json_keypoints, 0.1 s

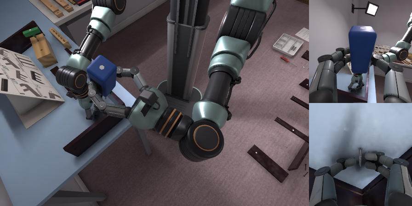R 491 -213 856, 0 0 -100, -96 -27 0, 18, tips 0 -18 130, 12 17 131, -12 17 131. L 533 -7 1230, -16 -97 17, -98 17 6, 35, tips 0 26 145, 12 -26 146, -12 -26 146. Base. Camera 683 196 1513, -43 -25 -87, -41 91 -6
{"right": {"points": [491.5, -213.5, 975.6, 509.4, -208.0, 855.6, 473.0, -218.4, 855.6], "thumb": [0.0, -18.1, 129.8], "index": [11.5, 17.0, 130.8], "middle": [-11.5, 16.8, 130.8]}, "left": {"points": [552.1, 109.7, 1209.0, 506.3, -2.4, 1231.4, 560.4, -11.7, 1227.9], "thumb": [0.0, 26.3, 144.8], "index": [11.5, -25.7, 145.8], "middle": [-11.5, -25.9, 146.1]}, "base": [0.0, 0.0, 0.000]}

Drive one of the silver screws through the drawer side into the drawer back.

{"right": {"points": [490.9, -213.9, 974.5, 508.7, -208.4, 854.5, 472.4, -218.7, 854.6], "thumb": [0.0, -18.0, 129.8], "index": [11.5, 16.9, 130.9], "middle": [-11.5, 16.7, 130.9]}, "left": {"points": [552.1, 109.5, 1209.6, 513.6, -3.8, 1231.5, 553.0, -10.6, 1229.0], "thumb": [0.0, -13.3, 124.0], "index": [11.5, 5.8, 132.6], "middle": [-11.5, 6.5, 132.9]}, "base": [0.0, 0.1, 0.000]}
